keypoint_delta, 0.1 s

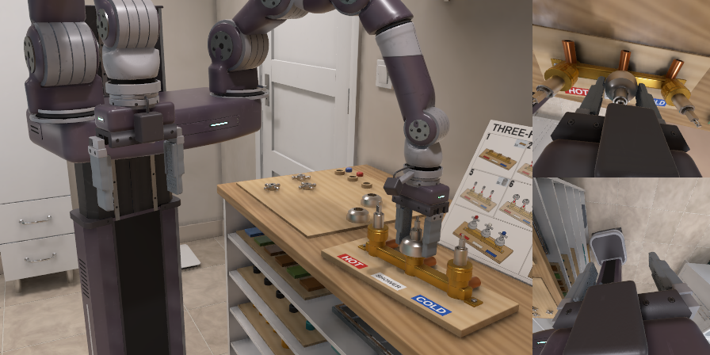R -174 232 707, 0 100 0, -77 0 -64, 94. L 279 413 936, -1 100 1, 51 1 -86, 57. Base. Camera 491, 0 29 96, 100 1 0

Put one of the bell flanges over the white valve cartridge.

R500500500 L500504500495500509505501491 B500500500
